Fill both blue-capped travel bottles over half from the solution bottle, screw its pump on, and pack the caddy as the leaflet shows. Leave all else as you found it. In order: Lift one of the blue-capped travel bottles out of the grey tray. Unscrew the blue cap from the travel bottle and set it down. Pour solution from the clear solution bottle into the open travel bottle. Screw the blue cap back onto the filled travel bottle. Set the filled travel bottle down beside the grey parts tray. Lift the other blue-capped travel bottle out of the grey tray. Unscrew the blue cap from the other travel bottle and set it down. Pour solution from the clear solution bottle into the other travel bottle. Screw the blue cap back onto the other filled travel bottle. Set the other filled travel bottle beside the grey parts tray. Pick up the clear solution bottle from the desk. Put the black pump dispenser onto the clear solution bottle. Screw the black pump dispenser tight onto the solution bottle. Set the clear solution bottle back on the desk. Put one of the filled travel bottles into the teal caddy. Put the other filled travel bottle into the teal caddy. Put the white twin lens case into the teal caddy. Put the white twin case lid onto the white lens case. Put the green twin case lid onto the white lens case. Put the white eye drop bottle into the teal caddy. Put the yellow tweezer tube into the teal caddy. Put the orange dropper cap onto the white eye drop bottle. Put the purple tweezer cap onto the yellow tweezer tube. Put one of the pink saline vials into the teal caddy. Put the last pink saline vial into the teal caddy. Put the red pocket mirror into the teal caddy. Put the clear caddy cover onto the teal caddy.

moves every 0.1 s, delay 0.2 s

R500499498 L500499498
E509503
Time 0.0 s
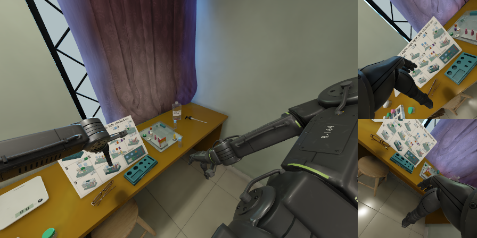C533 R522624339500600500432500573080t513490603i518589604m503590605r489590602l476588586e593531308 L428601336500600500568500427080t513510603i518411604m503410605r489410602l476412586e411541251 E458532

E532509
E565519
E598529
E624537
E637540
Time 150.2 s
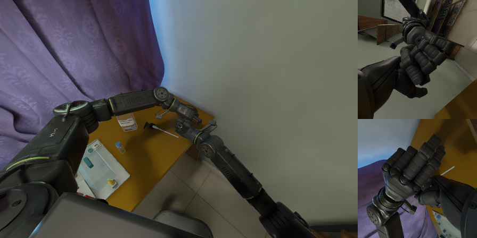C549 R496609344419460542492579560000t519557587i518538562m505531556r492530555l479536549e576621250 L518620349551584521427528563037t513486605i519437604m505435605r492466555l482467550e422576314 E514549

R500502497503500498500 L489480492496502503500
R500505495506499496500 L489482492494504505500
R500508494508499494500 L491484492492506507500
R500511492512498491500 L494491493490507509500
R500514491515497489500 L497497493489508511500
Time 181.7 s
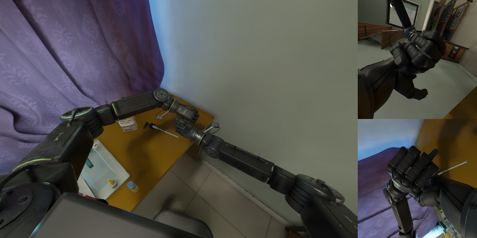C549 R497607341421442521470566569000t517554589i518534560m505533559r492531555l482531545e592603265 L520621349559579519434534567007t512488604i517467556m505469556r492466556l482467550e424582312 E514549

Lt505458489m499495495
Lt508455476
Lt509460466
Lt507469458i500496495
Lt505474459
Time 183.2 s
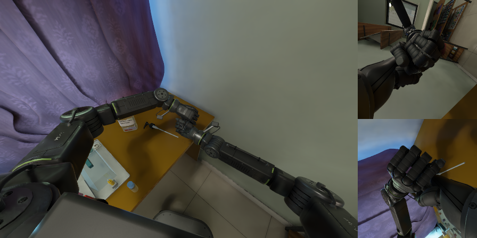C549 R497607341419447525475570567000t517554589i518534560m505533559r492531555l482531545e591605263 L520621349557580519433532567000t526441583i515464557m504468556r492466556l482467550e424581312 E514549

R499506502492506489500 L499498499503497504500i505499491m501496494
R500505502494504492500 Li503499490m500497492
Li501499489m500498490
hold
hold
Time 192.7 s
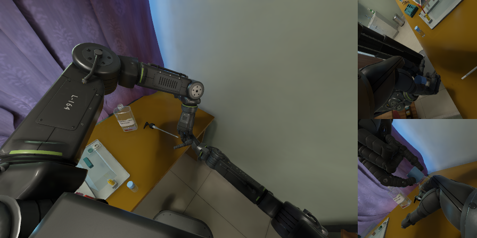C549 R497634334400508505504490599030t513488603i517531556m505530556r492528551l479535547e583618250 L508620333523597513546478586019t513477605i520445606m505446605r492466556l482467550e450541322 E514549

Rl509496496 L500499498493449497500t502484495i499508498m500507498l501500498
Rr498504493l507496497 L500499498492439496500r500500498
Rr498504493l505497499 L500499498491435496500r500500498l500500498e455514495
Rl500503502 L501499498491434496500t503483495r500500498
Rl496506503 L501498499490434496500t503484495r500500498l500500498
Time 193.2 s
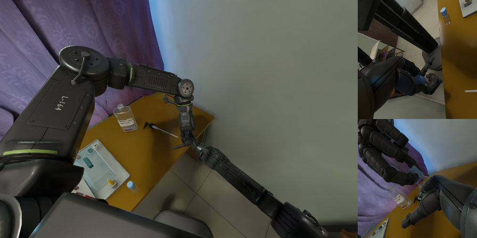C549 R497634334400508506505490599029t513488603i517531556m505530555r492527550l482529544e582619250 L508620333517597517490484598017t512475604i520446605m505446604r492466552l483467547e441543321 E514549

Rl496506503 L501498499491434496500
Rl498507503 L501498500491437496500r500500498l500499498e476486490
Rl500506502 L501498499493451496500
Rl503503501 L501498499496468496500e492489495
Rl505498499 L501498499498480498500
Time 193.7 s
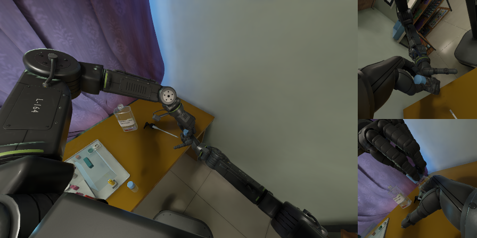C549 R497634334400508505504490599029t513488603i517531556m505530555r490527550l479534547e583618250 L509621334504599515411497546017t512475604i520445605m505445604r492467549l482467544e426542318 E514549

Rl505495498 L501499499498484499500t504484495r500499499l500499499
Rl506494497 L501499498498485499500
Rl506494496 L501499498498485499500
Rl506495496 L500499498498485500500e525468497
Rl506496497 L500499498498485500500m499507497r500499499e520477498
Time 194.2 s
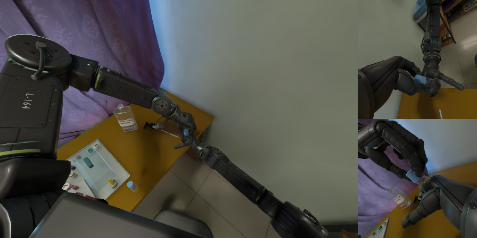C549 R497634334400508505504490599029t513488603i517530556m505529555r491527550l480532546e583618250 L509620334503599511400502509017t512475604i520446605m505446604r492466548l482465543e426535316 E514549

Rl503500499 L501500497497482500500
Rl500505502 L501500497496472499500
L499499500495462498500
L498498503495452497500e474552501
Rl500505502 L499498503494444497500
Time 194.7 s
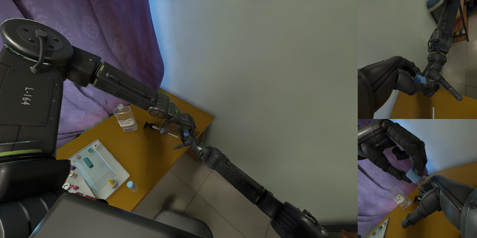C549 R497634334400508506505490599029t513488603i516530555m505529555r490527550l483527544e582619250 L509621333501600506402502482016t512475604i520446605m504446604r492465547l482465543e427532316 E514549

Rl499507502 L500498502493437497500e509529507
R501499499l499507502 L500498501492434497500e522520510
Rl500506501 L500499500492433497500e537502513
Rl503502500 L500499499492434497500e550481513
Rl505499499 L499499499492434498500e560464509
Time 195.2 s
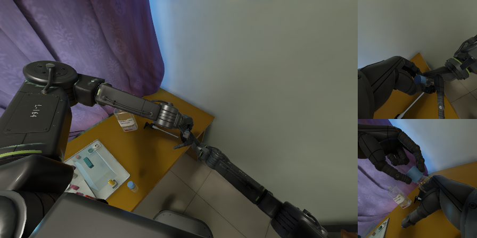C549 R497634334400508505505490599029t513488603i517531556m505530555r491527550l479534547e583618250 L509620334504600497448499415016t513475604i520445605m504446604r492465547l482465543e424549318 E514549

L499499499491434498500e563457503
L498499499491433499500e563457496
L498498499491433499500e559460491
L498498498493443499500e548468489
L499498498495464500500
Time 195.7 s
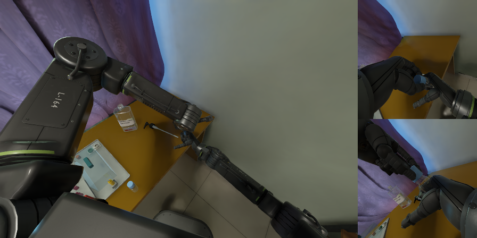C549 R497634334400508505504490599029t513488603i517531556m505530555r491527550l480533546e582618250 L509620334516598492543486411016t513475604i520445605m504446604r492465547l482465543e447536321 E514549

hold
L499499499499496500500
hold
L499500499500500500500t502485495r499499500
L500500498501498500500t501491498i499504499m500503499r500499500
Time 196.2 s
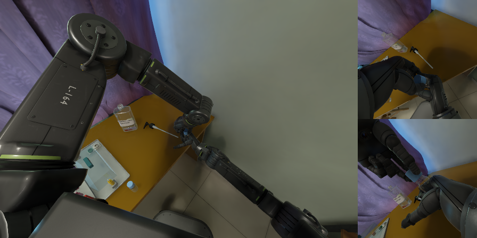C549 R497634334400508505504490599029t513488603i517531556m505530555r491527550l480533546e582618250 L508620334520598495581480445016t513475604i520445605m504446604r492465547l482465543e459528318 E514549

L499500498502495498500t500499500i500501500m500501500r501500500
L499499499502504496500t500501500i500499500m500499500r500501500e495496499
L499499500501526494500t500501500i500498500m500498500
L499500500500547494500t501502500i500498500m500498500e463504503
L499500500500560496500t500502500i500497500m500497500e449516505
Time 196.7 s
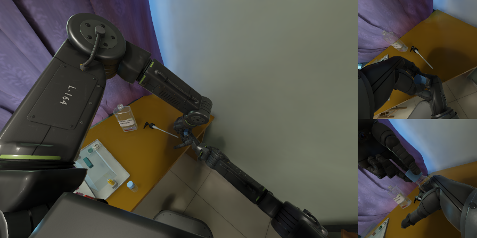C549 R497634334400508505505490599029t513488603i517531556m505530555r491527550l480533546e582618250 L508620334523597496580479443020t513477604i520444605m504445604r492465547l482465543e456527318 E514549

L500499500502564498500t500503500i500497500m500496500e446525505
L501499501505564501500t500503500m500498500r500500501l500500501e452523502
L501499500507564502500t500503500r500501503e459520499
L501499499508564502500m501499501r500499504l500501503e464517496
L501499498509564502500r500501505l501502505e468512495
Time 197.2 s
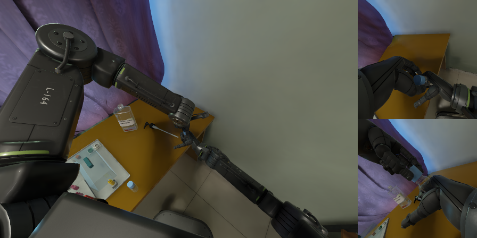C549 R497634334400508505504490599029t513488603i517531556m505530555r491527550l480533546e583618250 L509620333517597480513478403026t513480604i520440605m504441604r492465547l482465543e440533319 E514549

L501499498509564502500e474510495
L501499498509564502500r500500502l500500503e482511497
L501499498509564502500r500500502l500500501e489507498
L501499498509564502500l500500502e495508500
L501499499509564502500r500500502e497519502
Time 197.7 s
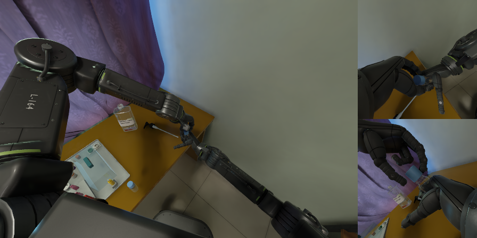C549 R497634334400508505504490599029t513488603i517531556m505530555r491527550l480533546e583618250 L508620333492599489421487440029t513481604i520440605m505440605r492466553l482467548e426539317 E514549

L502499498508564502500
L501499497508565502500
L500499497508565502500
L499499497508565502500e518517507
L499500497508565503500
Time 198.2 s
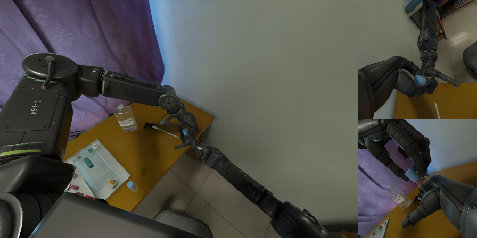C549 R497634334400508505505490599029t513488603i517531556m505530555r491527550l480533546e583618250 L508620333489598513406485531029t513482604i520440605m505440605r492466555l482467550e426548318 E514549

L499500497508564503500e525505507
L499500498509564503500e529499507
L499499499509564503500e531491506
L499499499509565503500e534478504
L498499499509564504500e535468501
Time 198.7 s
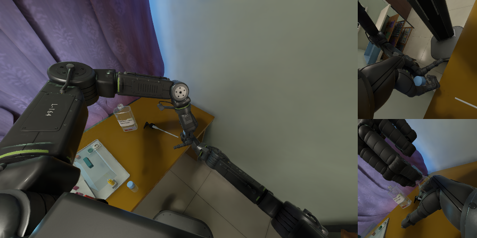C549 R497634334400508505504490599029t513488603i517531556m505530555r491527550l480533546e583618250 L508620333508596529474474593029t513482604i520440605m505440605r492466555l482467550e436549321 E514549

L498499500508554503500
L498499500505534503500e518484499
hold
hold
hold
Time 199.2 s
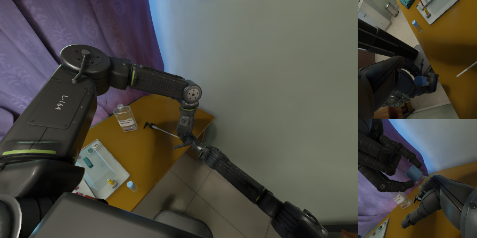C549 R497634334400508505504490599029t513488603i517531556m505530555r491527550l480533546e583618250 L508619333526593525547465581029t513482604i520440605m505440605r492466555l482467550e446540322 E514549

hold
hold
L500499500501499500500t500498500i500502500m500502500
L501499500500498500500t500492500i500508500m500508500
L501499500500497500500t500497500i500503500m500502500
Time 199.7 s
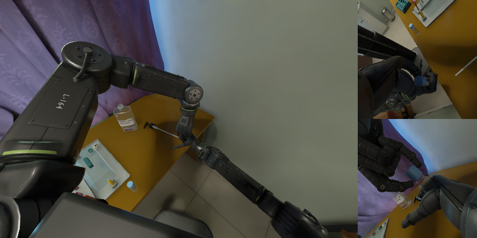C549 R497634334400508505504490599029t513488603i517531556m505530555r491527550l480533546e583618250 L508620333526593525548465581029t513482604i520440605m505440605r492466555l482467550e446540321 E514549

L500499499499492499500t500493499i499504499m500504499r500500499l500500499
L501499499497473499500t501487496i499506498m500506497r500500497l500500498
L501499498494453498500t501483495i499508498m499508497l501500498e487505500
L502499498491439498500t502485495i499508498r500500498l501500498
L502499499491434497500t502484495i498509498m499510497r500500498l501500498e478499497
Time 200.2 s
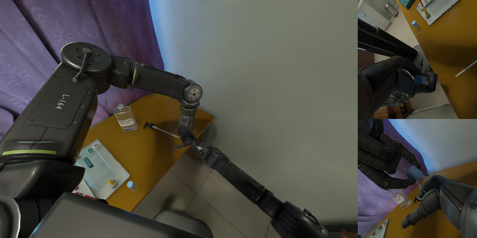C549 R497634334400508505504490599029t513488603i517531556m505530555r491527550l480533546e583618250 L508619334523593527537466586019t513476604i520444605m506444605r492466554l482467549e445541322 E514549

L502499500490432497500r500500498
L501498500491432497500r500500498l500500498e477490494
L501498501491432497500r500500498l500500498
L501498501491433498500e478491493
L501499501491433497500r500500498l500500498e477500494
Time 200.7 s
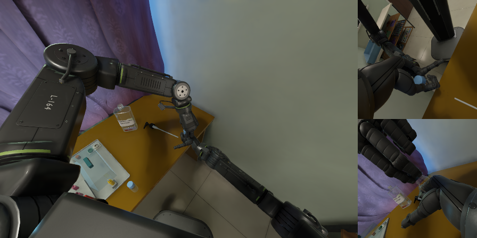C549 R497634334400508505504490599029t513488603i517531556m505530555r491527550l480533546e583618250 L509619333498597524446479581018t512476604i520445605m504445605r492466551l483467546e436540320 E514549

L500499501491433497500e480504495
L500499501491434497500e487495495
L500499500491436497500e489502497
L500499500491436497500r500499499l500499499e492509499
L500499501491434497500
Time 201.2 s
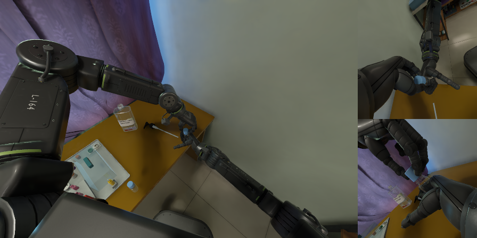C549 R497634334400508505504490599029t513488603i517531556m505530555r491527550l480533546e583618250 L508619334487599502401487497018t513476604i520445605m504445605r492466548l482467544e428538317 E514549

L499499502491432498500
L498499501491431498500
L498499500491431498500r499499499l500499500e517511507
L498500500491431498500e524501507
L498500499491432499500e532492507
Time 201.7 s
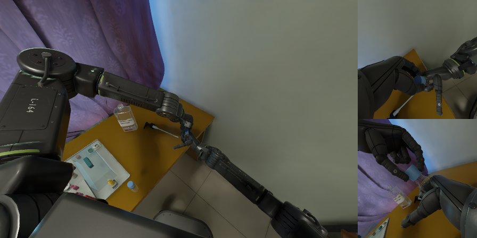C549 R497634334400508505504490599029t513488603i517531556m505530555r491527550l480533546e583618250 L508619334502598480448484416018t512476604i520445605m504444605r492465547l482466543e426543318 E514549

L498500498490432499500e539483506
L498499497490432499500e543473503
L498499497490433499500e543471500
L498499497493450500500e533478498
L499499498496472501500
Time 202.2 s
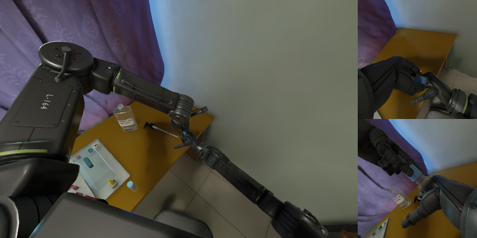C549 R497634334400508505505490599029t513488603i517531556m505530555r491527550l480533546e583618250 L508619334528594481544470415018t512476604i520446605m504444605r491465547l482465543e438538320 E514549

hold
Lt501488496i500506498m501507497r500499500
Lt501489497i500505498m501506497
Lt501490498i499504499m500505498
L500499499500504501500t500496499i499502499m500502499
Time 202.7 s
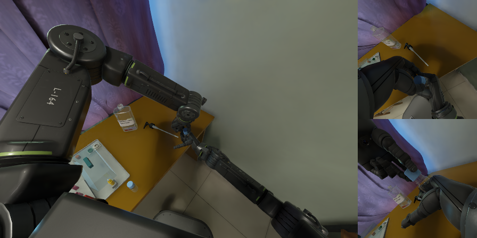C549 R497634334400508505505490599029t513488603i517531556m505530555r491527550l480533546e583618250 L508619334535593490576466445018t512476604i520446605m505445605r491464547l482465543e446533320 E514549

L500499499500508501500t500500499i499500500m499500500r500501500
L501499499502523502500t500501500i500499500m499499500
L501499500504540502500t500501500i500498500m500498500e490495498
L501499500507554501500t500502500i500498500m500497500
L501499499508560501500t500503500i500497500m500496500e474504498
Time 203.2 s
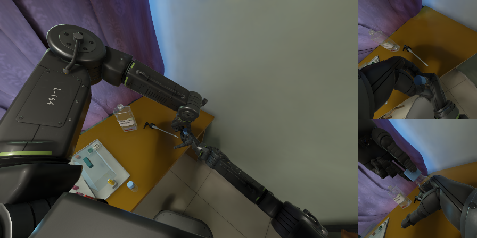C549 R497634334400508505505490599029t513488603i517531556m505530555r491527550l480533546e583618250 L508619334532594487570467436021t512478604i520444605m504444605r491465547l482465543e446532320 E514549

L501499498509561501500t500503500i500497500
L501499498509562501500r500500501l500500501e467515498
L501499499509562501500m501500500r500501505l500500503
L501499498508562501500t500501500i500499500l501503504e470515496
L501499498508562501500l501502504e475513496
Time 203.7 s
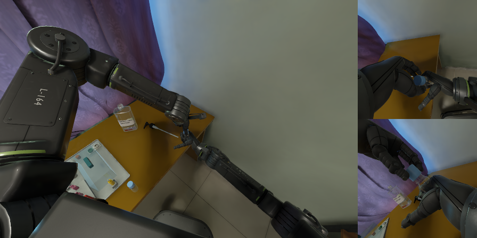C549 R497634334400508505504490599029t513488603i517531556m505530555r491527550l480533546e583618250 L508619334512597477495478403028t512481604i520440605m504439605r491465547l482465543e436533319 E514549

L502499498509562500500r500500502l500500502e482513497
L501499498509562500500r500500502l500500501e488510498
L501499498509562500500l500500501e490513499
L501499498508562500500r500500502l500500501
L501499498508562500500l500500501
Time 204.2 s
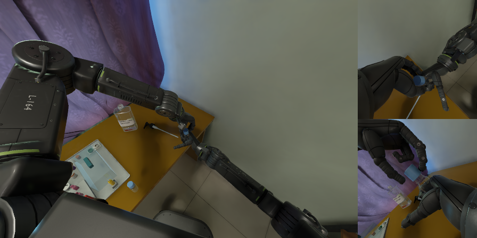C549 R497634334400508505504490599029t513488603i517531556m505530555r491527550l480533546e583618250 L508619333491599488417487446029t512482604i520439605m505440605r492466553l482467548e426539317 E514549

L501499497508562500500l500500501
L500499497508563501500r500500501
L500499497508563501500l501500501e516520507
L499499497508563501500
L499499497508563501500e524505507
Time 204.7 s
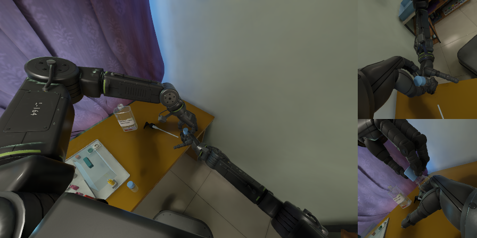C549 R497634334400508505505490599029t513488603i517531556m505530555r491527550l480533546e583618250 L508619333490599512407486535029t512482604i520439605m505440605r492466555l482467549e425548318 E514549

L499500498509562501500e527501507
L499500499509562501500e528494506
L499500499509562502500e534480505
L498500499509563502500e535467502
L498499500509561502500e535462499
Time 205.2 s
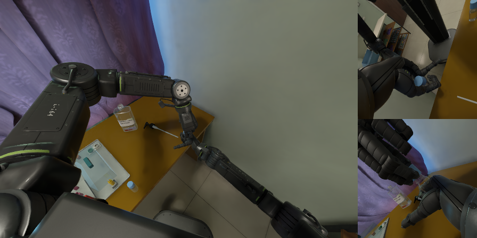C549 R497634334400508505505490599029t513488603i517531556m505530555r491527550l480533546e583618250 L508619333508596526474476594029t512482604i520439605m505440605r492466555l482467550e435551321 E514549

L498499500507545502500
L499499500504524502500
hold
hold
hold
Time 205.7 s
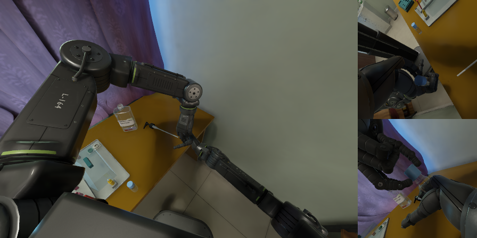C549 R497634334400508505504490599029t513488603i517531556m505530555r491527550l480533546e582618250 L508619333526594523547467582029t512482604i520439605m505440605r492466555l482467550e446539321 E514549

Lt501499500i500501500m500502500
L500499499500498500500t501494500i500507500m500507500
L500499499500497499500t500491500i500509500m500508500
L500499499499492499500t500495499i500502499m500502499
L500499499496474499500t501490497i499503498m500504498r500500498l500500498e494501500
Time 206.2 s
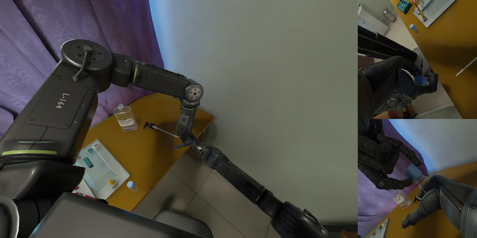C549 R497634334400508505504490599029t513488603i517531556m505530555r491527550l480533546e583618250 L508619333526594523547467581025t513480604i520441605m505442605r492466555l482467550e447539321 E514549

L501499499493453499500t502483495i499507498m500507497
L501499499492438498500t502484495r500500497e481499498
L501499499491433498500t503484495i499508498m499508497l501500498
L501498499491432498500r500500498
L501498499491432498500r500500498l500500498
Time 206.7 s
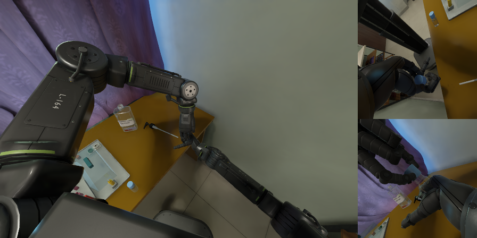C549 R497634334400508505504490599029t513488603i517531556m505530555r491527550l480533546e582618250 L508619333515595527504472596018t511476604i520445605m506445605r492466553l482467548e443540321 E514549

L501499500491431497500t504484495r500500498l500500498e473498494
L501499501491431497500e474497493
L500499501491432497500r500500498l500500498e475499493
L501499500491433497500e485489493
L501498500491436497500
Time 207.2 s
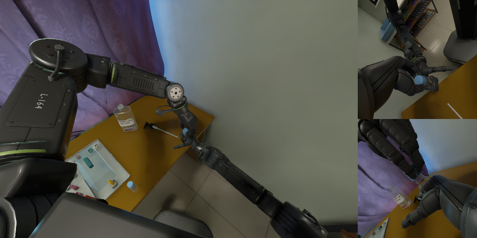C549 R497634334400508505504490599029t513488603i517531556m505530555r491527550l480533546e582618250 L508619334492598517417484554018t511476604i520445605m505446605r492466550l482467545e432538319 E514549

L501499499492441497500t504484495r500499498l500499499e502482496
L500499498492442498500e491506499
L499499499492438498500
L498499501492434498500
L499499501492432498500
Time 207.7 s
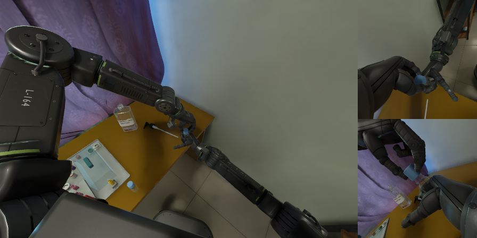C549 R497634334400508505505490599029t513488603i517530556m505529555r491527550l480533546e582619250 L508619334490599494407488465018t511476604i520445605m504445605r492465548l482466543e428533317 E514549

L500499501492431498500
L500499500492431498500t505484495i498509498r499499499l500499500e521509508
L499499499492432498500e528500507
L498499498492432499500e535489506
L498499498491432499500e540479503
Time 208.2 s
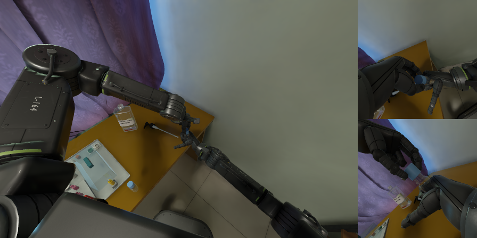C549 R497634334400508506505490599029t513488603i517531556m505530555r491527550l480533546e583618250 L508618334509597478481480404017t512475604i520445605m504446605r492465547l482465543e430541319 E514549

L499499498491432499500e542475500
L499499498493444499500e533482499
L500498498496466500500
hold
hold
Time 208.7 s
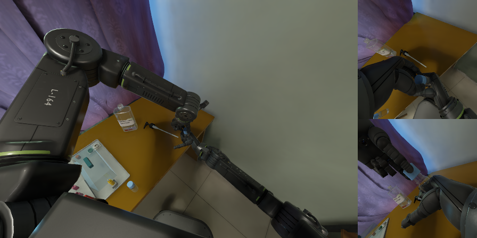C549 R497634334400508505505490599029t513488603i517531556m505530555r491527550l480533546e583618250 L508618334531594486568467435017t513476604i520444605m504446604r491464547l481465543e444533320 E514549

hold
hold
L500499500500501500500t502492498i499505499m500503499
L500499500500505500500t500501500i500501500m500501500
L500499500502522500500i500499500m500499500
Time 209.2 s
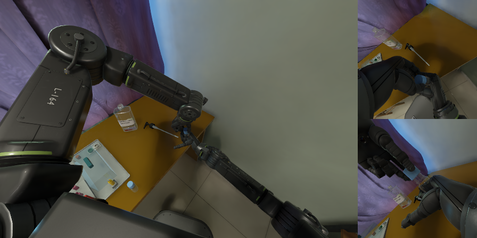C549 R497634334400508505504490599029t513488603i517531556m505530555r491527550l480533546e583618250 L508618333533594489576467444017t513475604i520444605m504446605r491464547l481465543e447533320 E514549

L501500500505541501500t500501500i500498500m500498500e489496498
L502500501507555501500t500501500i500498500m500497500
L502499500508561501500t500502500i500497500m500497500
L502499500508562501500t500503500m500497500e471508498
L501499499509562501500
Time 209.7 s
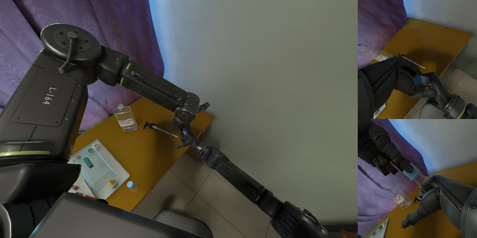C549 R497634334400508505504490599029t513488603i517531556m505530555r491527550l480533546e583618250 L508618334525595481547471417022t513478604i520442606m504443605r491464547l481465543e443532319 E514549

L501499499509562501500t500502500r500501502l500500501e468515497
L501499498508562501500m501499500r500501505l501502504
L501499498508562501500t500501500r500501504l500501503e475513496
L501499498508562500500t500501500l501501504e479512496
L501499498508562500500r500500502l500501503e486513498
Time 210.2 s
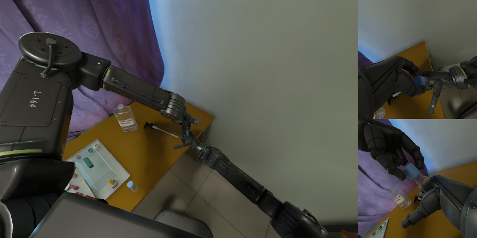C549 R497634334400508505504490599029t513488603i517531556m505530555r491527550l480533546e583618250 L509618334502598479459482411028t513481604i520440606m504440605r491465549l482465544e431535318 E514549

L501499498508562498500
L501499498509562494500r500500502l500501502e484529499
L500499498509559490500l501500501
L499499498506541491500r500500502l501500501
L499499498502521494500
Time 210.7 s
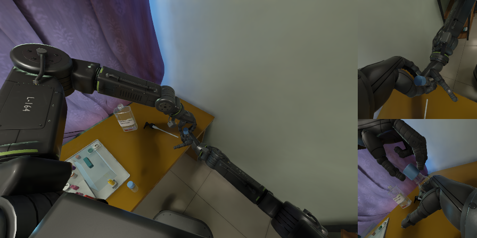C549 R497634334400508505504490599029t513488603i517531556m505530555r491527550l480533546e583618250 L508618334490599498402490481029t512481604i520440606m505440605r491466553l482467549e424541317 E514549

L500499498500507498500
hold
hold
L500500499500499500500t500498500i500503500m500502500
L499500499500498500500t500492500i500509500m500508500
